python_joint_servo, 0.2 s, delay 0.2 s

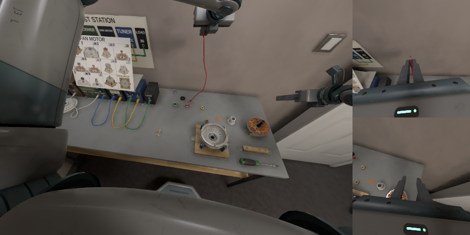R joints 110 79 -119 114 -113 43 34, 645 -471 229, 65 12 -75, 18 -98 0, 37. L joints 119 8 -105 93 -117 81 97, 762 -18 461, 81 13 -58, 16 -99 0, 11. Torso joints 747. Base. Camera 128 9 662, 58 9 -81, 15 -99 0
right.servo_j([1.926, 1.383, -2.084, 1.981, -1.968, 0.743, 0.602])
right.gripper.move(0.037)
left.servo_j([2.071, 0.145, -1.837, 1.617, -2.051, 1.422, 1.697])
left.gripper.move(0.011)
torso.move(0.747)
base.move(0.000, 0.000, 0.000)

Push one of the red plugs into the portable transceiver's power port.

right.servo_j([1.926, 1.384, -2.084, 1.982, -1.969, 0.743, 0.602])
left.servo_j([2.163, 0.163, -1.779, 1.576, -1.961, 1.426, 1.577])
left.gripper.move(0.000)
